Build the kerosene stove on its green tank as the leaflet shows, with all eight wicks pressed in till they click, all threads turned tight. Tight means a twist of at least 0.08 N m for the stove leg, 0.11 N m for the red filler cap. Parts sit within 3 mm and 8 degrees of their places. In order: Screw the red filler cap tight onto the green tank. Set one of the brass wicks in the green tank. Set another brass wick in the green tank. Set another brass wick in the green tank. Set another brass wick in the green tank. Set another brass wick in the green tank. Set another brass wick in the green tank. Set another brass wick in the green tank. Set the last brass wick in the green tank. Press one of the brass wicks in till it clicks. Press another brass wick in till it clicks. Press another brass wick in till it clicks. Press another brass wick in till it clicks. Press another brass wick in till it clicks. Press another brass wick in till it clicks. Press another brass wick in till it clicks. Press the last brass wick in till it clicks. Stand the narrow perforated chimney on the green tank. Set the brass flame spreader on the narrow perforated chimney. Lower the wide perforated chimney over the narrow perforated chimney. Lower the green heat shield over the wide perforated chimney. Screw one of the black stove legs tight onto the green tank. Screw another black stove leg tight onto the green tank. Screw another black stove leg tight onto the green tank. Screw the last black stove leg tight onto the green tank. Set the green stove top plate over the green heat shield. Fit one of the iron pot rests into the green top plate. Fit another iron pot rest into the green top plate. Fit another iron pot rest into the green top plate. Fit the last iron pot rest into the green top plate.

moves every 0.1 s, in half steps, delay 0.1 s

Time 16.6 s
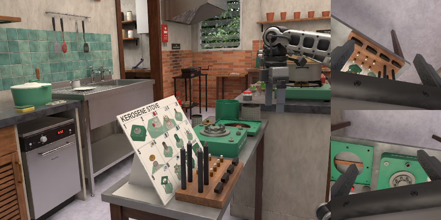C512 R618541575500600500492500400110e668498625 L583546468500600500492500400110e634506419

hold
R500506500 L500506500
R500518500e500518500 L500518500e500518500
R500528500e500530500 L500528500e500530500
R500526500e500530500 L500526500e500528500
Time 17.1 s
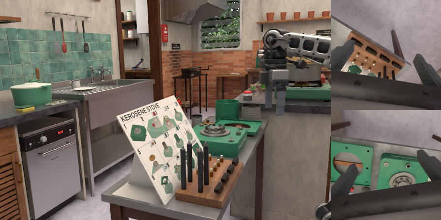C512 R618543575500600500492500400110e668499625 L583547468500600500492500400110e634508419

R500514500e500516500 L500512500e500514500
R500504500
L500500500
hold
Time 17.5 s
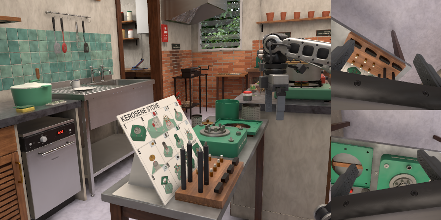C512 R618546575500600500492500400110e668503625 L583551468500600500492500400110e634512419

hold
L522502485500500500460
L547504468500500500460
L565504455500500500460
L575506450500500500460
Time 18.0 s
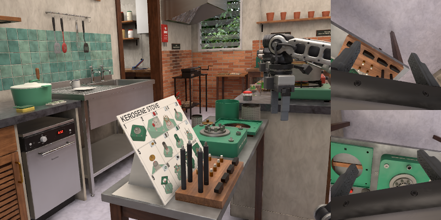C512 R617546575500600500492500400110e668503625 L586551465500600500492500400089e637513414

L580506448500500500460
L581506446501500498489
L581506446
L581506446
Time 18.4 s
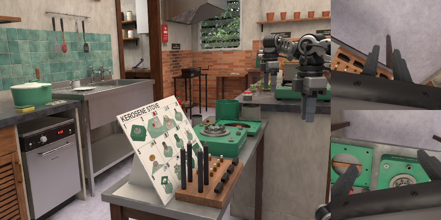C512 R618546575500600500492500400110e668503625 L605553453499600500492500400024e649516399

L580506448
L575506450
L561504460
L544504471
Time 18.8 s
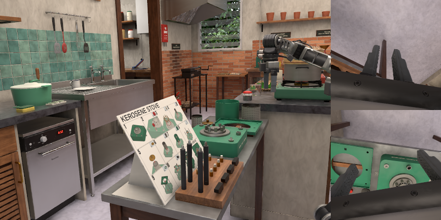C512 R618546575500600500492500400110e668503625 L622554441500600500492500400024e666521387

L522502485
hold
L500500500
hold
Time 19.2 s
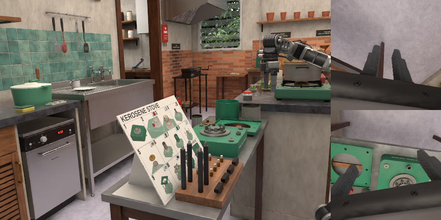C512 R618546575500600500492500400110e668503625 L628555437500600500492500400024e672522385

B500500499
B502500493
B505500481
L497500501 B508500467
R501500503 B511499454
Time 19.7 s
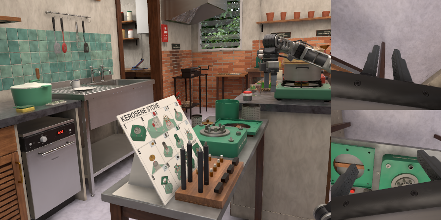C512 R618546576500600500490500400110e670503626 L627555439500600500491500400024e668522386

R501500503 L499500502 B514499444
B516499436
B517499430
L499500502 B518499427
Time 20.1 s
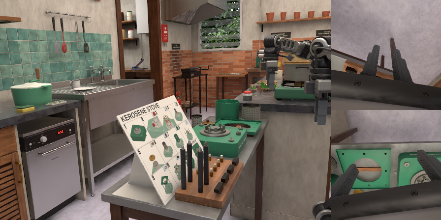C512 R624546591500600500475500403110e685503633 L612555454500600500476500403024e642522396

B518499427
B517499430
R502500501 B516499436
L501500498 B514499443
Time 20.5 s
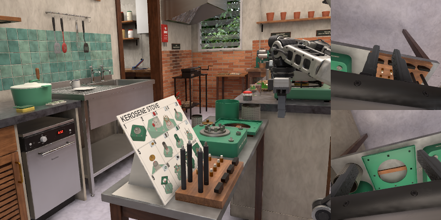C512 R639546612500600500452500412110e705503637 L592555483500600500453500412024e611522417

R500500500 B511499453
B508500465
R499500497 B505500478
L501500498 B503500492
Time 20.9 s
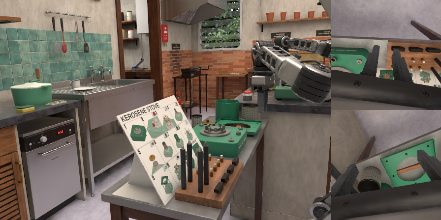C512 R650546623500600500440499420110e720503638 L585555502500600500440500420024e593522434

R498500499 L501500496 B508500504
B520500513
B535501521
B547501528
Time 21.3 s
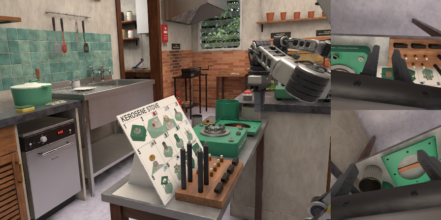C512 R648546625499600500439500421110e716503641 L583554503500600500440500420024e590522436

R496502501 B555502532
R498500499 B558502534
L498500499 B557502534
B552501531
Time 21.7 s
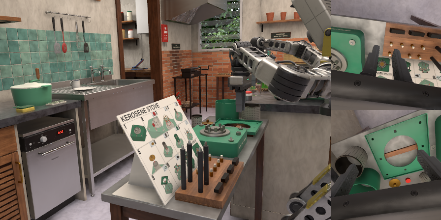C512 R617546634500600500448500415110e685503655 L564555506500600500448500415024e579522439

B543501526
B531501519
B517500510
R504498499
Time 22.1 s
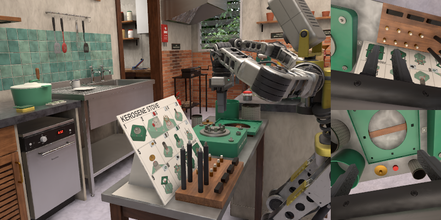C512 R591546638500600500455500411110e657503665 L549555507501600500455500411024e570522441

L504498501
hold
hold
hold
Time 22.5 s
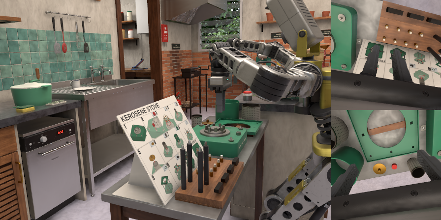C512 R590546639500600500455500411110e656503666 L549555507500600500456500410024e569522442

hold
R478506509500508500460
R454514522500518500460
R437532528500524500460
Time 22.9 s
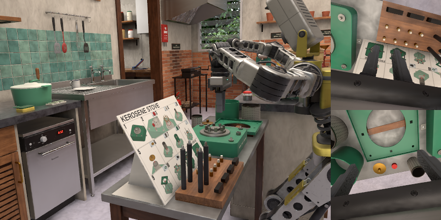C512 R588547639500600500453500412105e655503666 L549555507500600500456500410024e569522442

R427546531500528500476
R424554534500530500500
R424558534502530501500e441512481
R427564533502530501500
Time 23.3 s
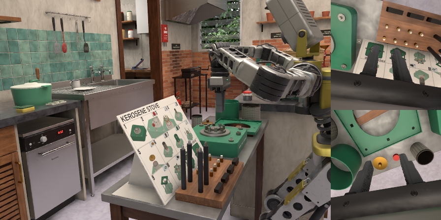C512 R573556646500600499436500423050e643506663 L549555507500600500456500410024e569522442

R432566531499530502500
R439574527499530502500
R444580525502530501500
R455586518502528501500
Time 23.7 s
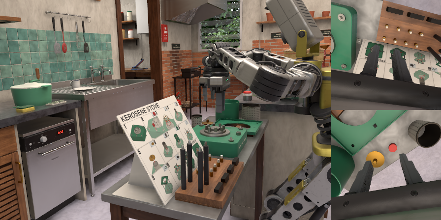C512 R560568653500600499422500438050e630512659 L548555507500600500456500410024e569522442

R467586514501528503500
R482572508499522502500
R492552504500516500500
R496528501
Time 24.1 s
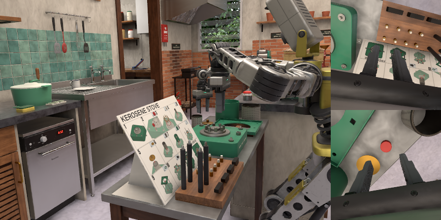C512 R551587657500600500410500456050e622521655 L548555507500600500456500410024e569522442

hold
hold
hold
hold
R502520501
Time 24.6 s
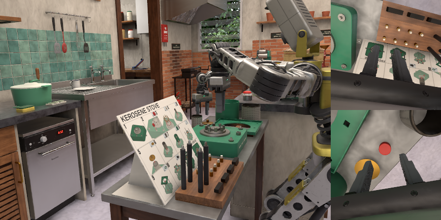C512 R550592657500600500408500460050e621523655 L549555507500600500456500410024e569522442

R504544499
R504562501
R502566501
R501556498
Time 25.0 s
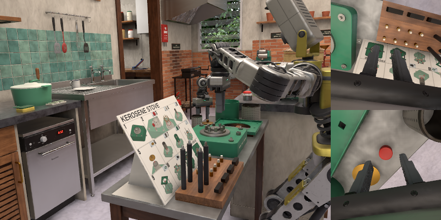C512 R551600657500600500408500460050e620527655 L549555507500600500456500410024e569522442

R501540498
R500522500
R499510502
hold
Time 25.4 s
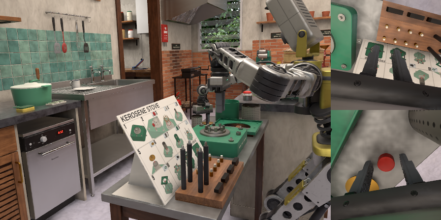C512 R551609657500600500408500460050e619532654 L549555507500600500456500410024e569522442

hold
R501500498500502500460
R500500500500502500460
R500500500500500500460
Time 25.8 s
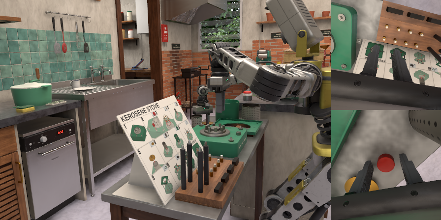C512 R551610657500600500408500461045e619533653 L549555507500600500456500410024e569522442

R500500500500500500490
R500500500500500500490
R500500500500500500490
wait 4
R500492500
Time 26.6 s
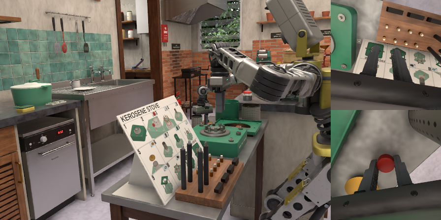C512 R551610657500600500408500461029e619533653 L549555507500600500456500410024e569522442

R501480498500496500500
R505458493500484500500e509470510
R510440483500472500500e519456513
R522440468500466500500
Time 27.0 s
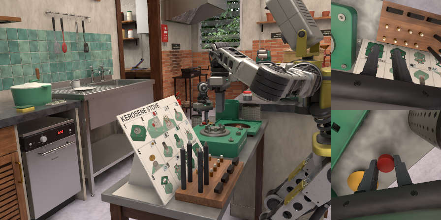C512 R551605656500600500410500456029e620529654 L548555507500600500456500410024e569522442

R532452452500464500500
R535466443498464499500
R539478438498464499500
R538486435500464500500
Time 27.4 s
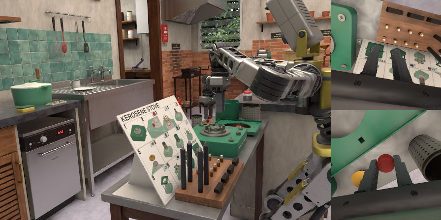C512 R559594644500600500428500431029e626521658 L549555507500600500456500410024e569523442

R537488432501464498500
R533488431501464498500
R529490430498464499500
R526490428498464499500
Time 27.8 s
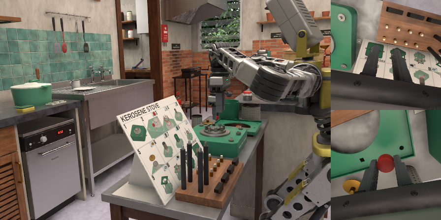C512 R566591631500600501447501415029e629518660 L549555507500600500456500410024e569523442

R522490427500464500500e482482485
R519490424500464500500e477482481
R519490424498464499500
R516488425498464499500
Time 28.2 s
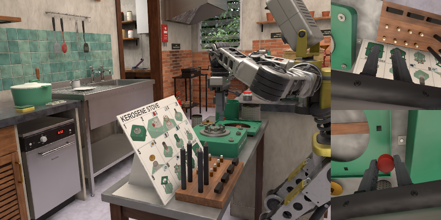C512 R571589613500600500476500403029e626515657 L549555507500600500456500410024e569522442

R514488424500464500500
R512490424500464500500
R510490425500464500500
R512490424500464500500
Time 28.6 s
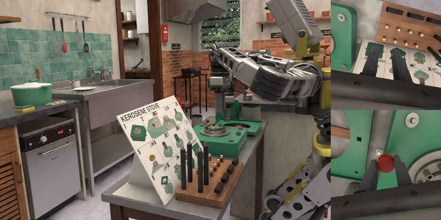C512 R574587598500600500500500400029e619514651 L549555507500600500456500410024e569522442

R510490423500464500500
R510492423498464499500
R510492423498464499500
R510494423500464500500e464494447
